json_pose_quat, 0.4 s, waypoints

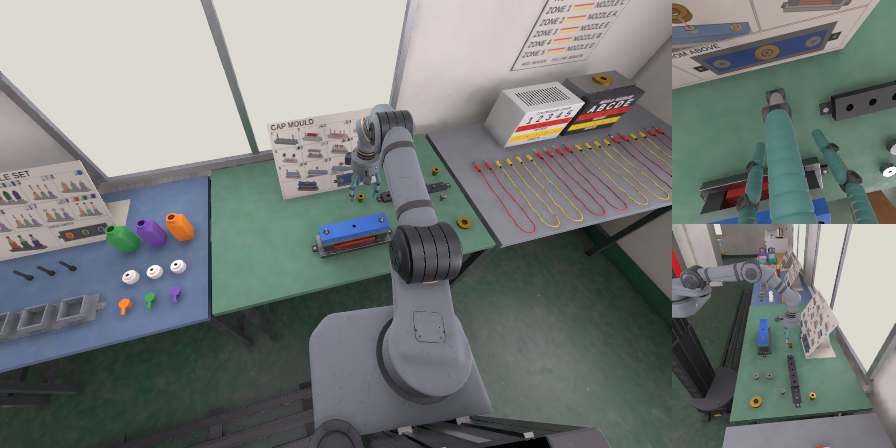R 689 -35 58, -1 0 -100, 59 -80 -1, 88. Base. Head -8 57. Camera 10 159 894, 54 -7 -84, -13 -99 0
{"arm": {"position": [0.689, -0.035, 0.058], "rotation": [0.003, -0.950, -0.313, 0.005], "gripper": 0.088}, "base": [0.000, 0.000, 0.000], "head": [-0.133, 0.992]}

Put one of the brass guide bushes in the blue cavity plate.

{"arm": {"position": [0.688, -0.034, 0.040], "rotation": [0.001, -0.949, -0.316, 0.002], "gripper": 0.042}}
